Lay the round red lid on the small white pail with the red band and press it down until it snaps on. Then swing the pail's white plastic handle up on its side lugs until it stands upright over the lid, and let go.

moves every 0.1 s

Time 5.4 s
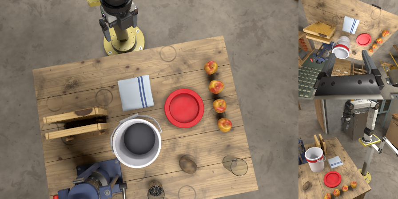C584 R478644307497598481583513554068

R500500500500500500472
R505509495497496500500
R512522488493490501500
R520534481489484502500
R525542475486479503500
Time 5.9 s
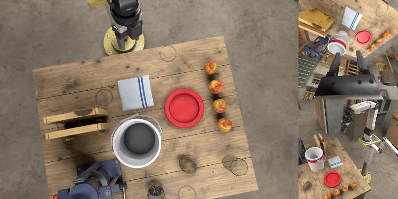C584 R484655301499595470573522565040

R529548472484476504500
R531550472483475504500
R531551473484475503500
R531552475485475503500
R530553476485475503500
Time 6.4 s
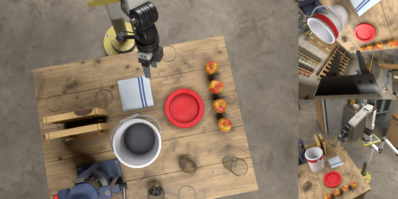C584 R500682287512583446536547581040

R530554476486476503500
R530554476486476502500
R530554476487475502500
R529554476487474502500
R530554476487473503500
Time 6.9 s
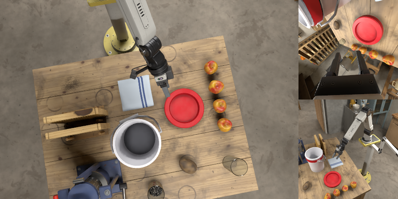C584 R516710275536570438497567574040

R530552477486472503500
R528550479487473503500
R525547482488475504500
R522543486488477504500
R517539490489480503500
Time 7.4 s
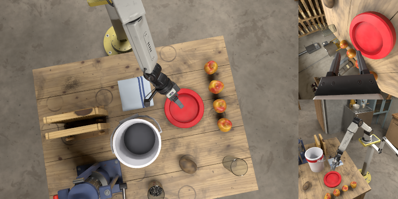C584 R530735265559560446463580548040

R513535492492485503500
R509530495494490502500
R505524498496494501500
R502516499498497501500
hold
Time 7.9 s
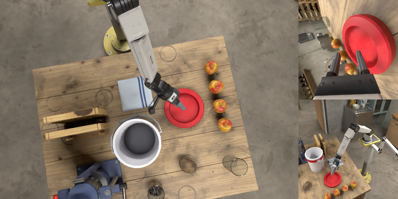C584 R533748264564557449455582535040

hold
hold
R500502501
R500504501
R501506501
R501506501
